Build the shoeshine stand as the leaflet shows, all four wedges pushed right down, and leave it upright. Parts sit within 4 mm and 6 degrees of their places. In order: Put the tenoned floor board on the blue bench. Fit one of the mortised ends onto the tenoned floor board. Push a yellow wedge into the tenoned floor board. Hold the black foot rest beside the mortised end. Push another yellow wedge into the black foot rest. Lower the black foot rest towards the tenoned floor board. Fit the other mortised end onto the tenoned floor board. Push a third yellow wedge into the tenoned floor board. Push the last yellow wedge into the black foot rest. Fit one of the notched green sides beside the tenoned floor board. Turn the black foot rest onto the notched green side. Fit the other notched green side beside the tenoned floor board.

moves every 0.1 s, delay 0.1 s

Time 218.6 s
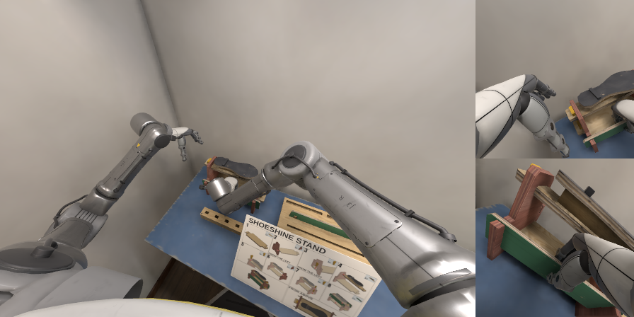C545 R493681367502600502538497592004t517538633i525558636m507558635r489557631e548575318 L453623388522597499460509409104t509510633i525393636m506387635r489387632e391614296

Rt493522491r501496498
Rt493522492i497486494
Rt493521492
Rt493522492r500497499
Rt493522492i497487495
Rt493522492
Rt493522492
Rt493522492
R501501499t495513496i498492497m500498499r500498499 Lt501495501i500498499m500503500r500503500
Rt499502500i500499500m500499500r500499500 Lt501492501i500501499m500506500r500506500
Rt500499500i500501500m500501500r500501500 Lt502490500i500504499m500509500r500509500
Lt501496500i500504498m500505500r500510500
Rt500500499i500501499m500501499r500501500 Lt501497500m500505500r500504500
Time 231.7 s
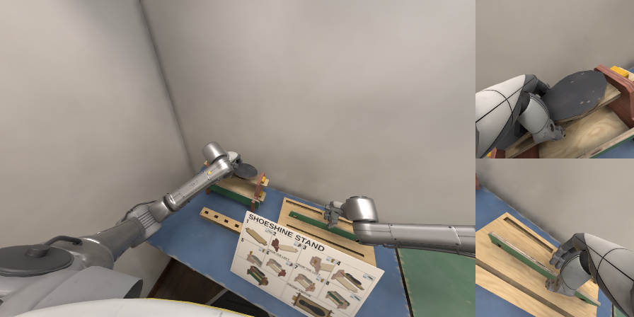C545 R607678327490597476539526589030t515527634i525574635m507573636r489574631e650566265 L501655382509599495458500409052t513484634i525416635m506416635r489415631e424629303

L487468491501502500500t502470494
L476467484500505500500t501475494i499517497m500512498r500504500
L468467479500509500500t500485497i499514498m500505500
L466470479500513500500t498491499i499510499m500504500
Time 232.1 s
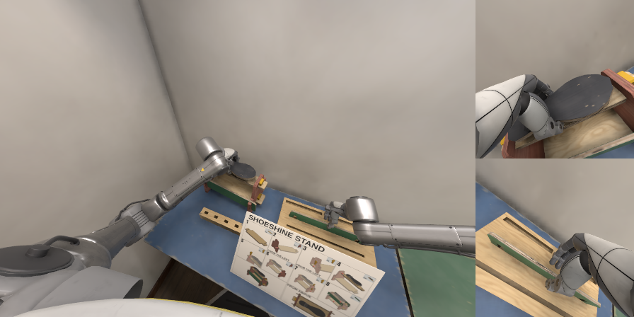C545 R607678326490597476539526588030t515527634i525574635m507573636r489574631e650566264 L496646379509599496455500411035t515473633i525421635m506423634r489420631e418627302

L472479485499516500500t498495499i500507499m500502500
L479487490499518500500t498497499i500505499m500500499
L484492493499519500500t498497499i500503500m500499500
L487493494500519500500t498498499m500498500
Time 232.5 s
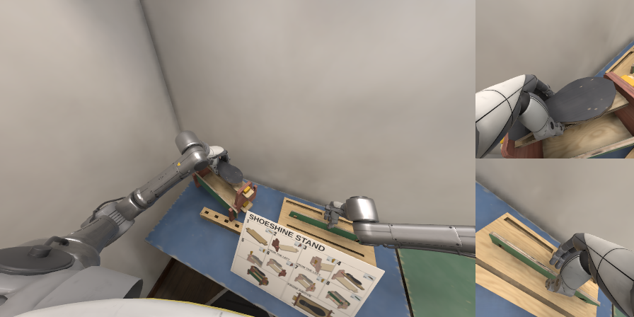C545 R607678326490597476539526589030t515527634i525574635m507573636r489574631e651566265 L485639372507600494436500423039t514478634i525421635m506424635r489421631e404621301

L489494495500518499500t498496499i500504499r499500500
L490494495500518499500t499492499i500506499m500501500r499501500
L492496495500518499500t499486498i500509498m500504499r500501500
L493500495499518500500t501487498i499512498m500504499r500502500
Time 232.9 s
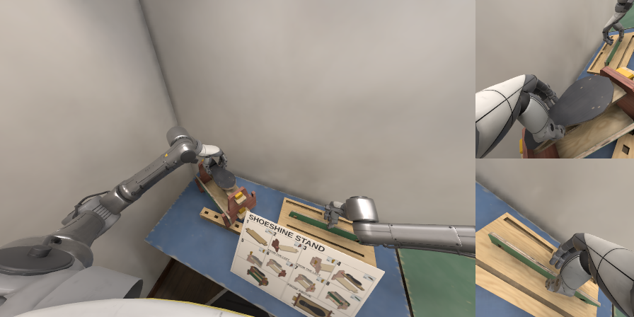C545 R607678326490597476539526589030t515527634i525574635m507573636r489574631e650566265 L480637370506600492418501443044t514479634i525417636m506421635r488420631e396614302

L494504497499518500500t500502501i500498501m500499501r500501500
L496504498499519500500i500495501m500497501
L497501499499514500500
Li500497501m500499500
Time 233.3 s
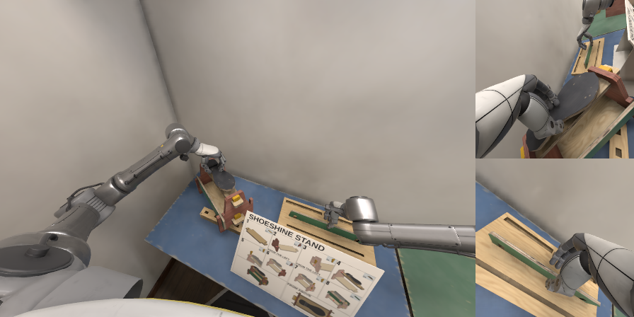C545 R607678327490597476539526589030t515527634i525574635m507573636r489574631e650566266 L478638370504600491405501469035t515474634i525424635m506422635r488421631e394608306

hold
L499499498500500500500i500498501
Li501497500
L500500499
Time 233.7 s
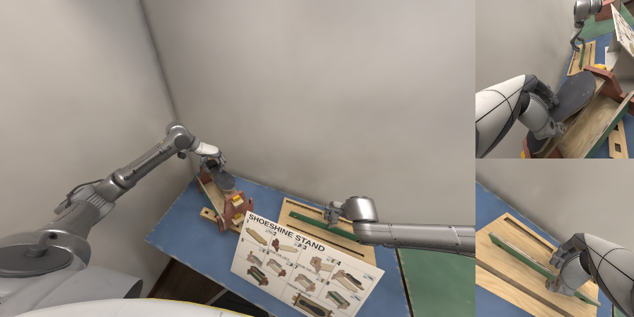C545 R607678327490597476539526589030t515527634i525574635m507573636r489574631e650566265 L477638370503599490403501474039t514477634i524422636m506421636r488421631e394607307

hold
hold
Li500499500
hold
hold
hold
Li499500500
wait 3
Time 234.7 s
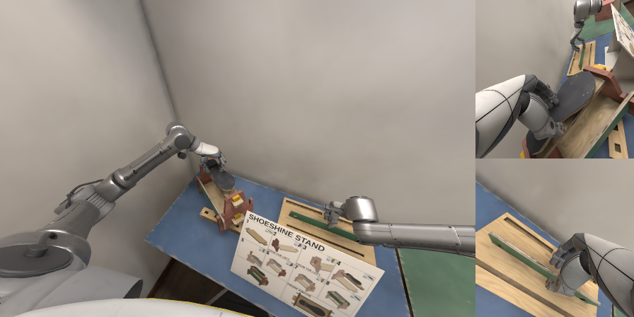C545 R607678327490597476539526589030t515527634i525574635m507573636r489574631e650566265 L477638370503599490404501474040t514477634i525421635m506421636r488421631e394607307

Li501500500
hold
Li501501500
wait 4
Li499500501
hold
